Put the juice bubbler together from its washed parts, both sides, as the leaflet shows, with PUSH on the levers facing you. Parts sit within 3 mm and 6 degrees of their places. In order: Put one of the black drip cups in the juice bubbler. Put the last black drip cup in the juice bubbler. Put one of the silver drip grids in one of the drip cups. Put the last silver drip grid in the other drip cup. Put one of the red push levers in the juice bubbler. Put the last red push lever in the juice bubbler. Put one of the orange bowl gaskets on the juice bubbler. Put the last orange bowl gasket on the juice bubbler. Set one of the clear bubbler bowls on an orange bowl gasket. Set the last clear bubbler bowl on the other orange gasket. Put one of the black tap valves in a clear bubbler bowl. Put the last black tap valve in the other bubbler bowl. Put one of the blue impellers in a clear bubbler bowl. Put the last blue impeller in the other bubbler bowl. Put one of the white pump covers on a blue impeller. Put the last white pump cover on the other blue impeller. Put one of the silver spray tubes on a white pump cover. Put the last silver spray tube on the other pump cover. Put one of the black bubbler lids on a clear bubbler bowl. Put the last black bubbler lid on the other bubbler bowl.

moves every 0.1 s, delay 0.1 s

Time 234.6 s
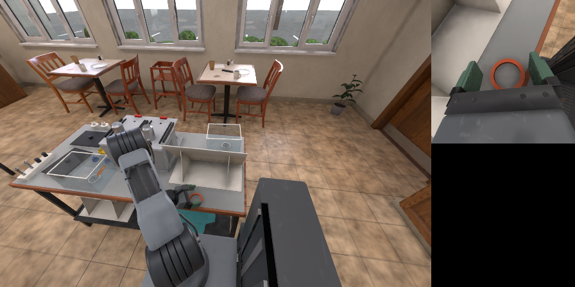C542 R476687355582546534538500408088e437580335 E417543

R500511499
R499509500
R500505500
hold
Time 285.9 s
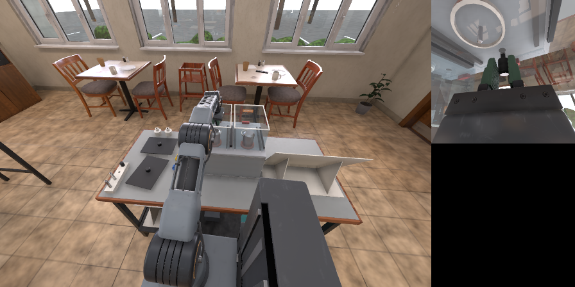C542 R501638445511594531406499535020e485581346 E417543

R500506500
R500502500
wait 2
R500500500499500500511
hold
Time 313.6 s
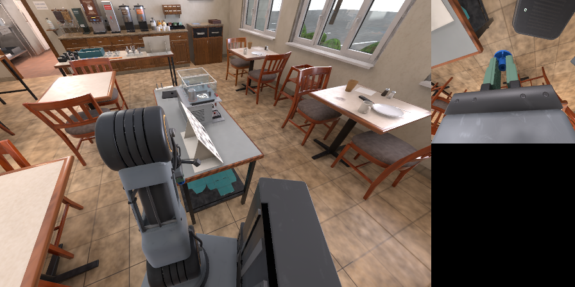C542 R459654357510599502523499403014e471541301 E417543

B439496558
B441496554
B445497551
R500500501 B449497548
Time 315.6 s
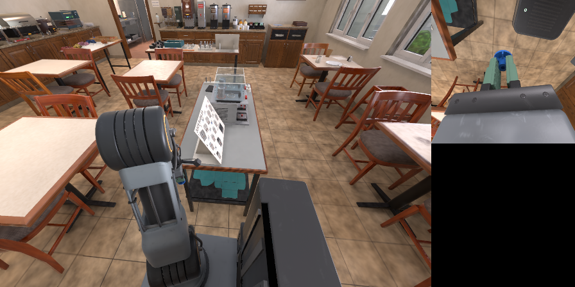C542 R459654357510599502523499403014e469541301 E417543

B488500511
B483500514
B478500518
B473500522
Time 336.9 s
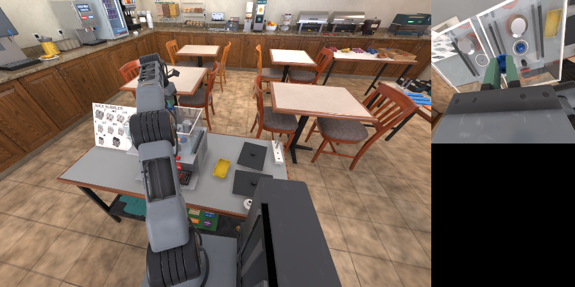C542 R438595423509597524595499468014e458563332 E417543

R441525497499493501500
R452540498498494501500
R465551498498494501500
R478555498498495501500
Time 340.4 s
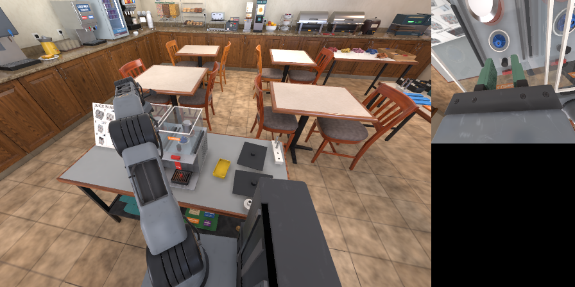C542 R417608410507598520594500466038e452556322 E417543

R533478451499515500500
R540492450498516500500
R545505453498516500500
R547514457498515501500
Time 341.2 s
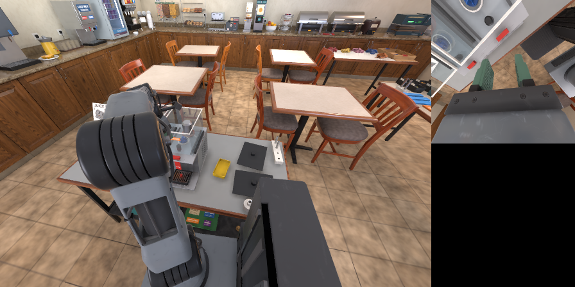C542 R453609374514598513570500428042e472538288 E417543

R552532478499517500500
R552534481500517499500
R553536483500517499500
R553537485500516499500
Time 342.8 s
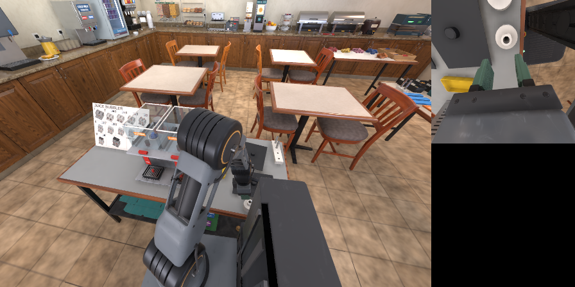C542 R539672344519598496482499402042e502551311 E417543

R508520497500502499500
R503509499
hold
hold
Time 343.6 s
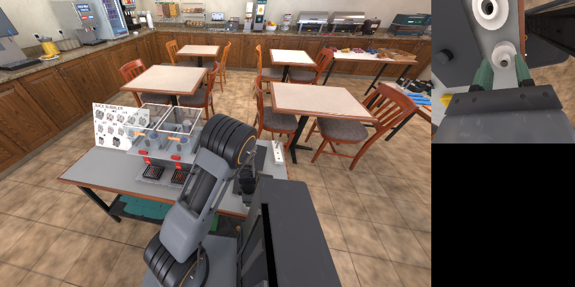C542 R541682343520598495480499402042e508557316 E417543

R500511500
hold
hold
R500499500500500500460
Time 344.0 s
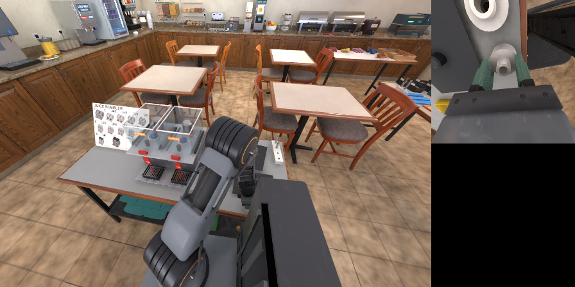C542 R541685343520598495480499402042e510559318 E417543

R500500500500500500460
R500500500500500500460
hold
R500500500500500500464
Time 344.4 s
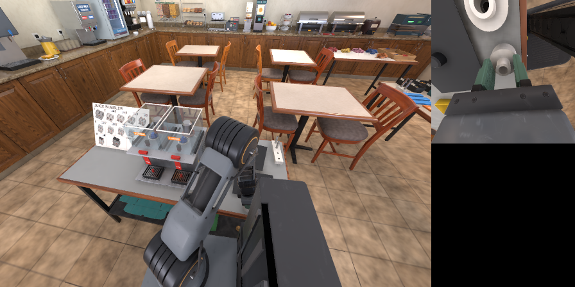C542 R541685343520598495480499402027e510559318 E417543

hold
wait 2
R500499500
R500494500
R499489500
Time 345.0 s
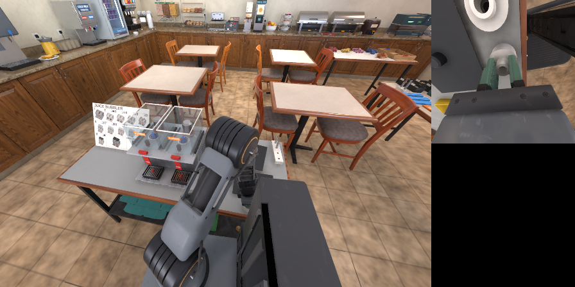C542 R541685343520598495480499402022e509558317 E417543

R499488500
R500490500
hold
R500498500
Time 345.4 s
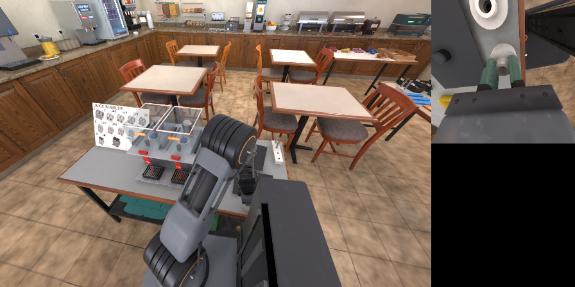C542 R541680343520598495480499402022e507556315 E417543

hold
hold
R498486502500499500500
R494470506500497499500
R485458513500494499500
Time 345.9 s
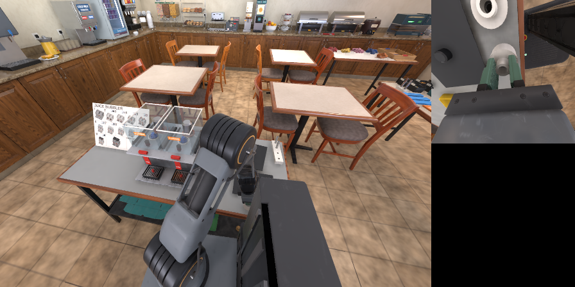C542 R540676343520598496481500402022e503552312 E417543

R477454521500491498500
R472453526500489498500
R469453528499488499500
R469453528499487499500
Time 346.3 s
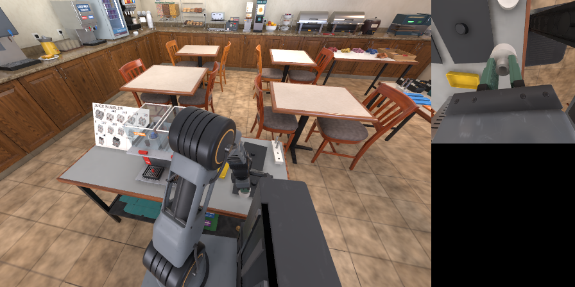C542 R530656353524597499495500400022e490543303 E417543

R469453527500487499500
R469453526500487500500
R469452526500487500500
R469452526500487500500
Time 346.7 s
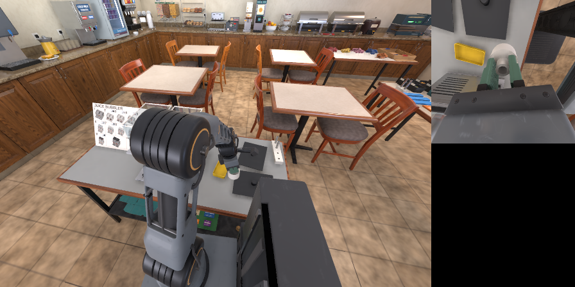C542 R517636364525597503514499401022e481540295 E417543

R469453526500487499500
R468453526500486499500
R466453526500486500500
R465455526500486500500
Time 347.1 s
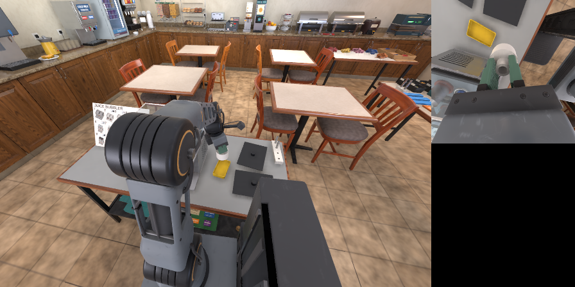C542 R501613377525596509536499407022e477539292 E417543

R464457526501486500500
R461460527501486500500
R457464527500485500500
R451475529499484501500
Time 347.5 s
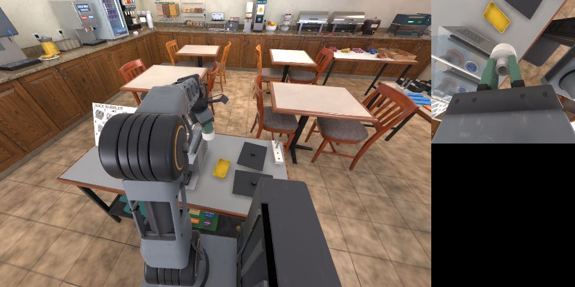C542 R484595388523596514556499417022e475540296 E417543

R447487530499484501500
R447504532499484501500
R451520532499484502500
R464538530499485503500
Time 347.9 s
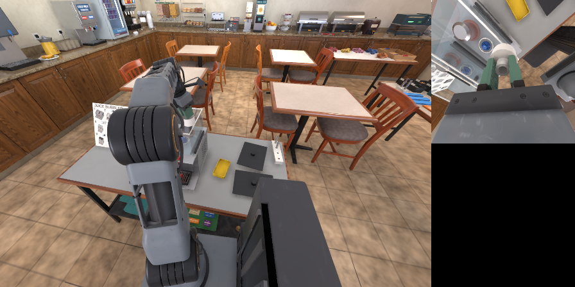C542 R464594400518597517572498431022e469545309 E417543

R478550528499486502500
R491553522499489502500
R498550515499492501500
R502539507499495501500
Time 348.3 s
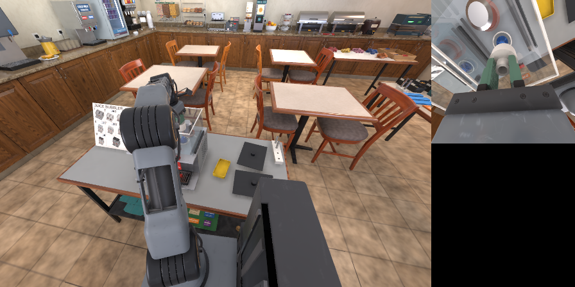C542 R456614410512598517584499445022e467551320 E417543

R502527502
R501514500
R501505500
hold
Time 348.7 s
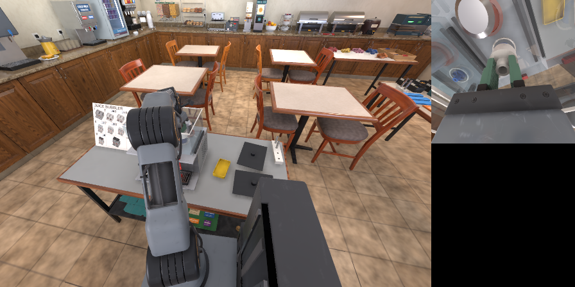C542 R456624411511598517585499448022e466553322 E417543

hold
R500501500
R500504500
R500511500
R500517500
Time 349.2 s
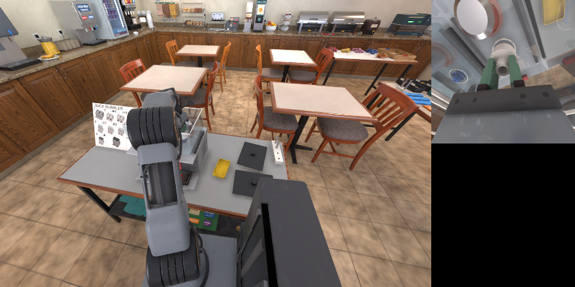C542 R456625411511598517585500448022e466553323 E417543

R500519500
R500517500
R500510500
hold
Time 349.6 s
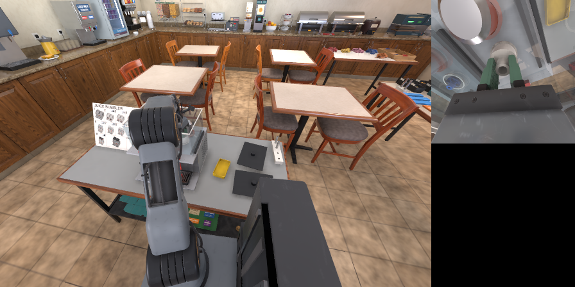C542 R456632411511598517585499448022e466554325 E417543

R500500499
hold
R500500500500500500511
hold
hold
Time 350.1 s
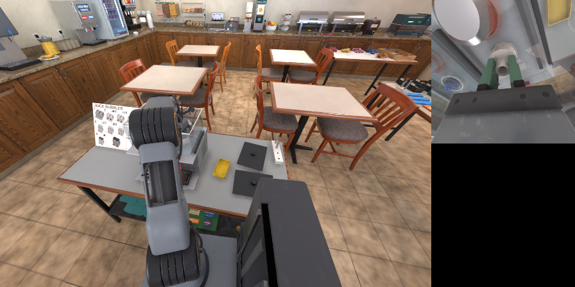C542 R456633411511598517585500448024e466554324 E417543

hold
hold
hold
R500498500
R499486500
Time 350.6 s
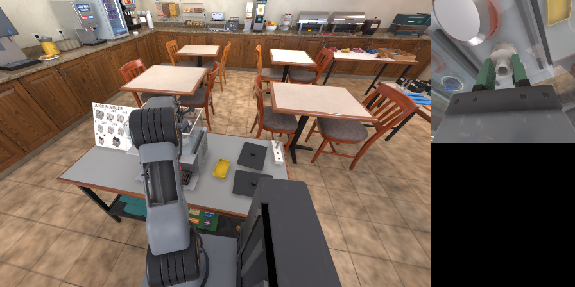C542 R456633411511598517585500448033e466554324 E417543

R500471499501500500509
R503456495502503499500
R508446490502508498500
R518446482503513497500
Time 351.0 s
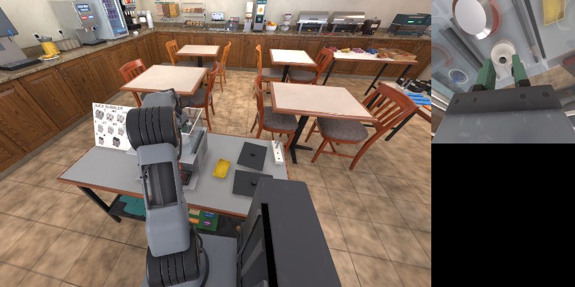C542 R457618410512597518583500445038e467550318 E417543

R530454475504517497500
R544470471503519497500
R554488470502519497500
R557505471502519497500
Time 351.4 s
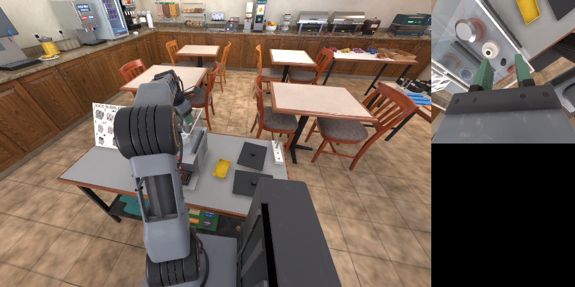C542 R472601399521596519567500426042e472542305 E417543

R556517471501519497500
R552528472501518497500
R548534474501517497500
R546539473501517498500
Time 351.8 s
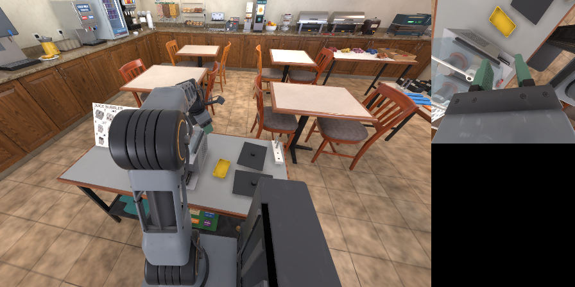C542 R495610387530594515545500411042e477540297 E417543

R544541473500517498500
R543541474500516498500
R543540473500515498500
R543540472500515498500
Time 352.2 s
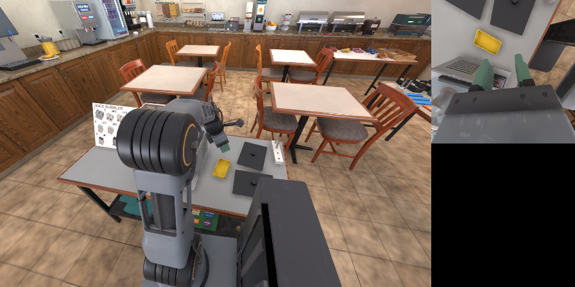C542 R514626376535593507522500402042e481541299 E417543

R543540472500515497500
R542541472500515497500
R541542472500515498500
R541542472500515499500
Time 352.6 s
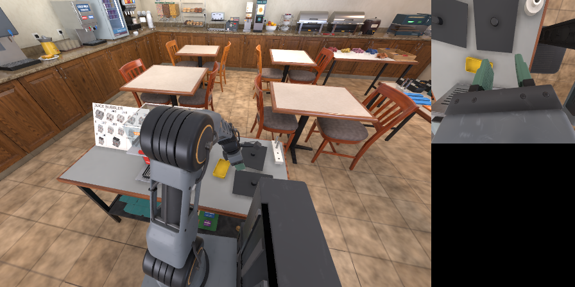C542 R533643364539592499499500400042e489544305 E417543

R540541471500514499500
R540540469500514498500
R540539469500514499500
R538537470500513499500
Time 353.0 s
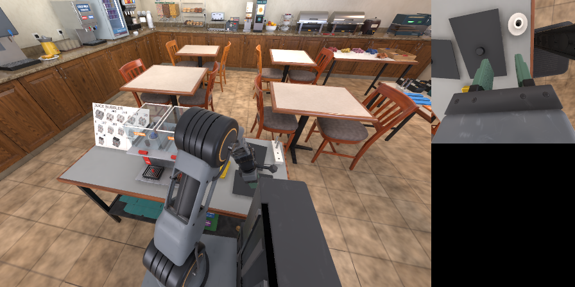C542 R550661351539592491478500402042e501551312 E417543

R535534472500511499500
R524529480500508500500
R514523488500505500500
R506514494
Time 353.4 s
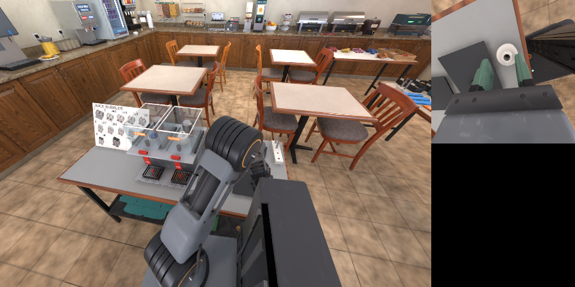C542 R563675340537591485463500407042e512558314 E417543

hold
hold
hold
R499508500
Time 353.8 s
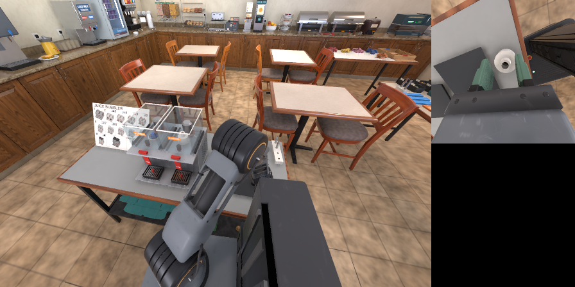C542 R563676340538591485463500407042e513559315 E417543

R499516500
R499519500
R499517500
R499510500
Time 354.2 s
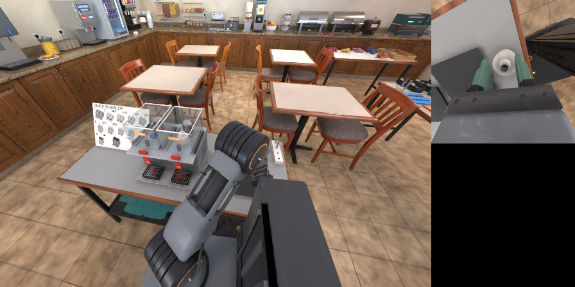C542 R563683340538591485463500407042e516563318 E417543

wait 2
R500500500500500500460
R500500500500500500460
R500500500500500500460
hold
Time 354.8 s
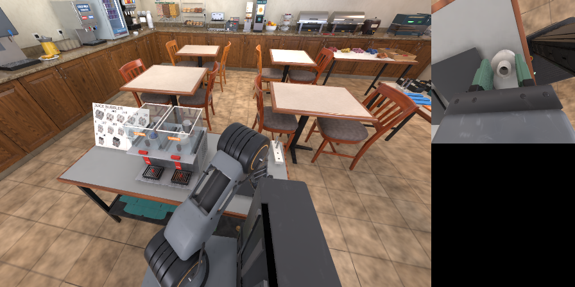C542 R563684340538591485463500407042e516564318 E417543

R500500500500500500461
hold
hold
hold
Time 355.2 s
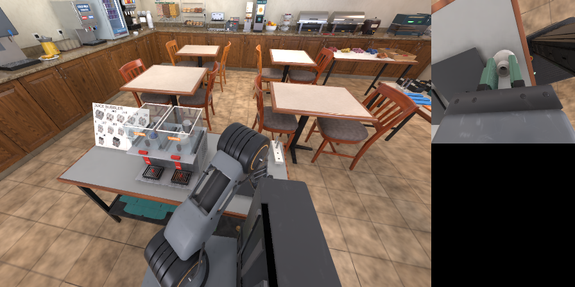C542 R563684340538591485463500407022e516564318 E417543

R500499500
R500494500
R500489500
R500488500
R500490500
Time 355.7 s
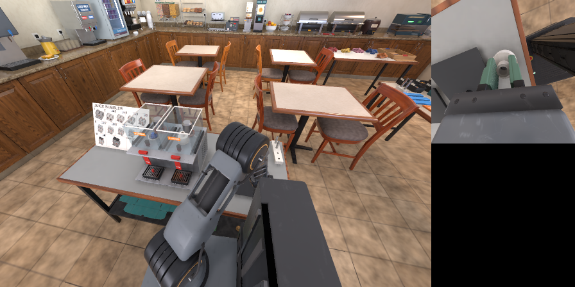C542 R563681340538591485463500407022e515562317 E417543

R500494500
hold
hold
hold
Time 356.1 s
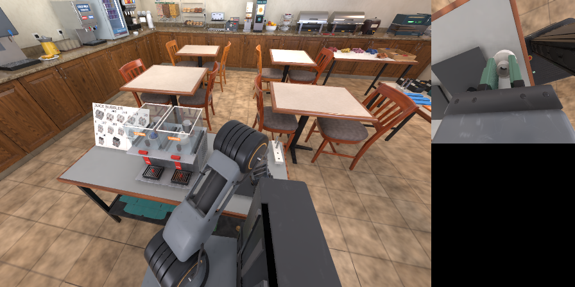C542 R563679340538591485463500407022e514561316 E417543

hold
R494485504499498500500
R486469510499496499500
R474459518500494498500
R465457524500492499500
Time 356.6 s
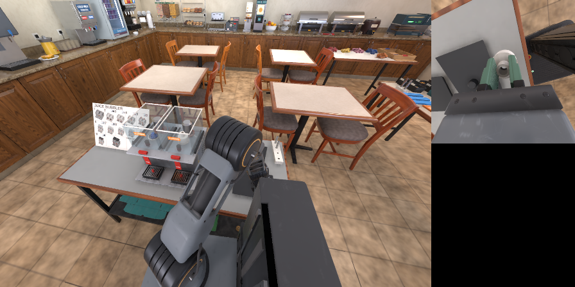C542 R557668344540591486468500405022e506554313 E417543

R460455528499491499500
R458456528499490499500
R458457527499490499500
R459456526500489499500
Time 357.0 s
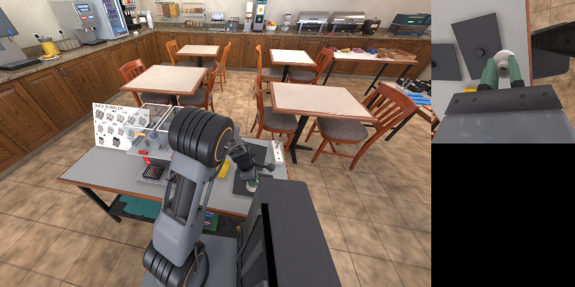C542 R540649356544590492482499402022e491545306 E417543

R460454526500489500500
R460454525500489500500
R459454525500489500500
R459453524500489500500
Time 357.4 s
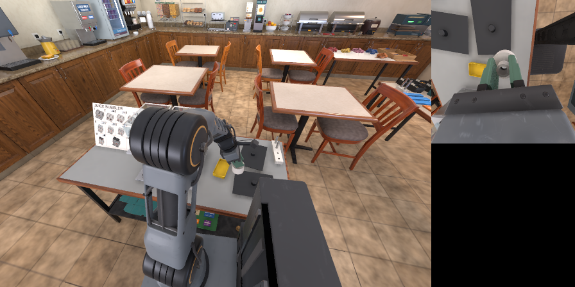C542 R520626368545589500501500400022e481540297 E417543

R459453524500488501500
R458454524500488501500
R457455524500488500500
R455456525499488500500
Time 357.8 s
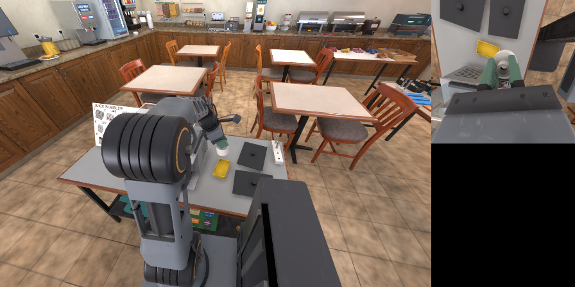C542 R504609377544589507516500401022e476539293 E417543

R452459525500488500500
R449464526500487501500
R446470525500486501500
R443476526500486501500
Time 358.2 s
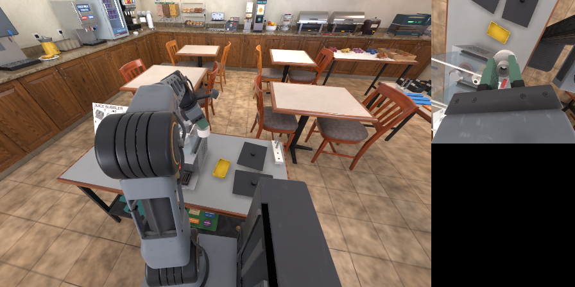C542 R482593388542590515535499406022e472540296 E417543

R440483526500486501500
R438488525499486501500
R437493524499486501500
R436497524500486501500
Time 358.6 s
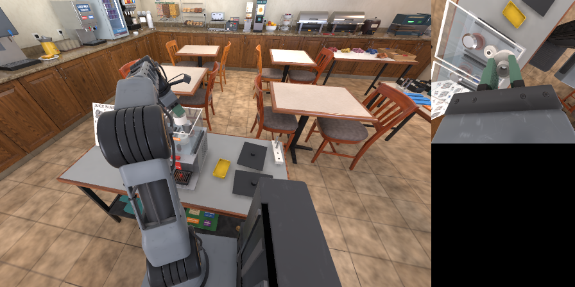C542 R456587398537590522554499416022e465544307 E417543

R436501524500486501500
R436505524500486501500
R438514526500485501500
R443525527500484501500
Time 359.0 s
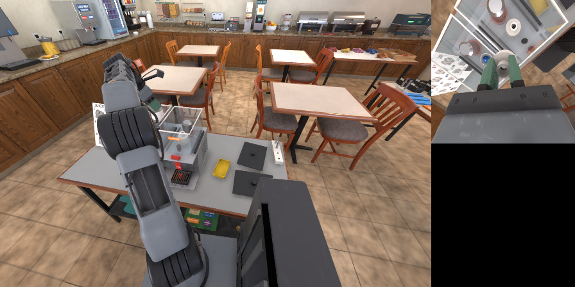C542 R425591410529591529572499431022e453554319 E417543

R456540528500485501500
R470552528500486501500
R484557523500489501500
R494554516501492500500
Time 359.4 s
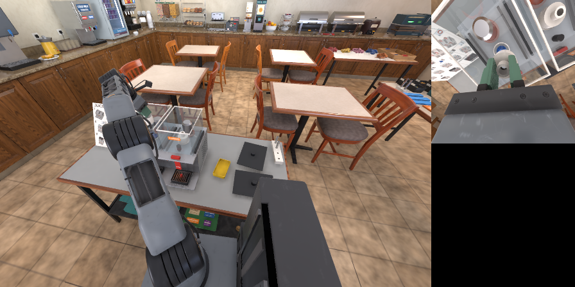C542 R414609419523592533583499444022e445566329 E417543

R499542509501495500500
R500529504
R501515501
hold
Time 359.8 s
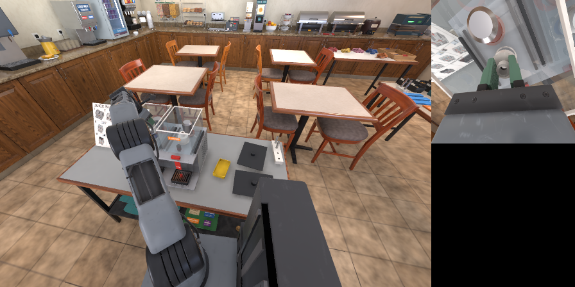C542 R414623421522591534585499448022e445568330 E417543

hold
hold
R500502501
R500505501499500500500
R500512500
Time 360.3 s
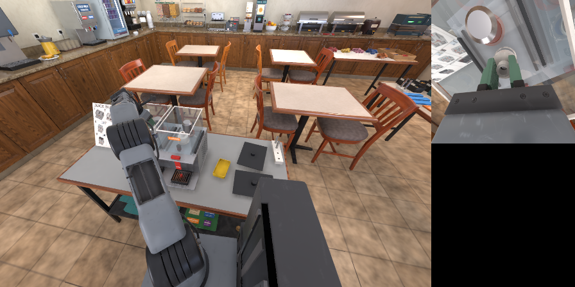C542 R414623421522591534585499448022e445568331 E417543

R500518500
R500519500
R499516500
R500510499
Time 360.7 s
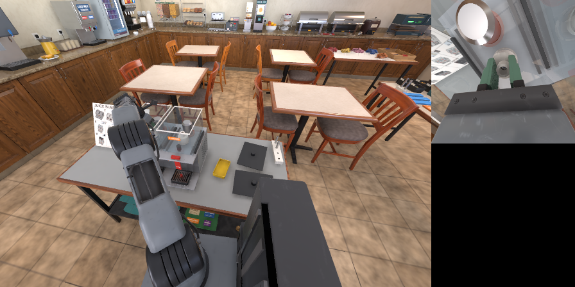C542 R414631421522592534585499448022e444570332 E417543

hold
R500501500
R500501500500500500500
hold
hold
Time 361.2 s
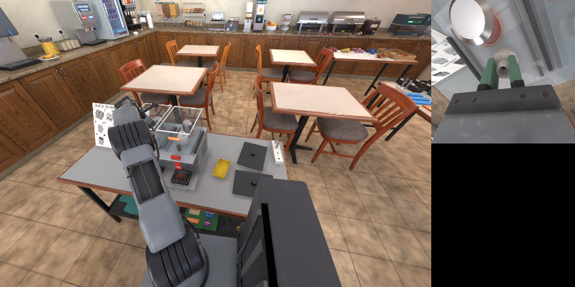C542 R414632421521592534585499448022e444569332 E417543

R500501500500500500511
hold
hold
hold
R500497500
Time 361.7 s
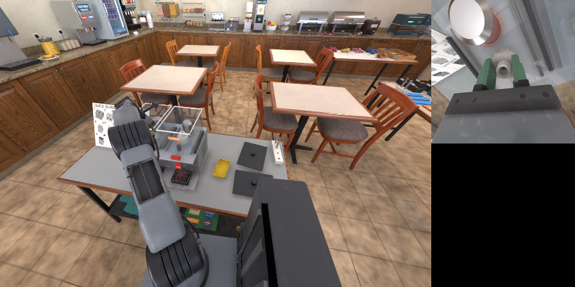C542 R414632421521592534585499448033e444569332 E417543

R500485501
R500470500500499500517
R498457497499498501500
R494451492499496501500
